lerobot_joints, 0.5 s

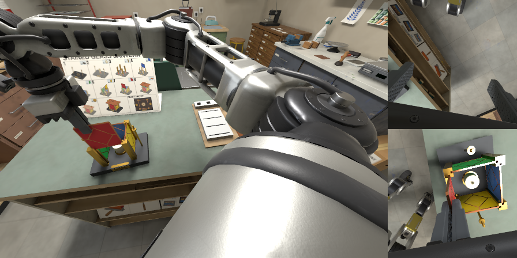R joints 98 25 -87 88 -83 96 11, 468 -81 207, 0 0 -100, 80 -60 0, 2. L joints 135 49 -94 135 -48 91 -95, 237 149 300, 0 0 -100, 0 100 0, 110. Torso joints 468. Base. Head -53 47. Camera 88 -64 461, 41 -55 -73, -80 -60 0
{"right_j1.pos": 98.1, "right_j2.pos": 24.9, "right_j3.pos": -87.2, "right_j4.pos": 88.3, "right_j5.pos": -82.8, "right_j6.pos": 96.5, "right_j7.pos": 11.1, "right_grip.pos": 2, "left_j1.pos": 135.2, "left_j2.pos": 49.2, "left_j3.pos": -93.6, "left_j4.pos": 135.0, "left_j5.pos": -47.6, "left_j6.pos": 91.0, "left_j7.pos": -94.6, "left_grip.pos": 100, "t1.pos": 468.1, "forward.pos": 0.0, "left.pos": 0.0, "turn_left.pos": 0.0, "pan.pos": -53.0, "tilt.pos": 46.7}

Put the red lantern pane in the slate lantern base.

{"right_j1.pos": 94.8, "right_j2.pos": 25.4, "right_j3.pos": -89.0, "right_j4.pos": 89.6, "right_j5.pos": -85.7, "right_j6.pos": 93.2, "right_j7.pos": 11.5, "right_grip.pos": 0, "left_j1.pos": 135.2, "left_j2.pos": 49.2, "left_j3.pos": -93.6, "left_j4.pos": 135.1, "left_j5.pos": -47.5, "left_j6.pos": 91.0, "left_j7.pos": -94.6, "left_grip.pos": 100, "t1.pos": 468.1, "forward.pos": 0.0, "left.pos": 0.0, "turn_left.pos": 0.0, "pan.pos": -52.8, "tilt.pos": 46.7}
